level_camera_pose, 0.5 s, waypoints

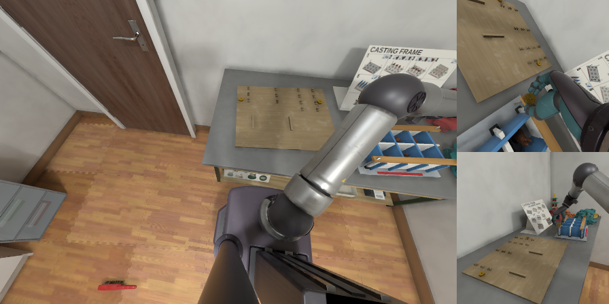R 617 551 416, 1 100 -2, -46 2 89, 29, tips 15 25 125, 23 69 125, 6 69 125, -10 40 66, -21 39 59. Base. Camera 671, 0 90 44, 100 0 0
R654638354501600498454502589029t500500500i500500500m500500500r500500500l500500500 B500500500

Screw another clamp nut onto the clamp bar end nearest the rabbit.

R654639354500600500411500546006t501513497i500492499m500493499r500500498l500500498
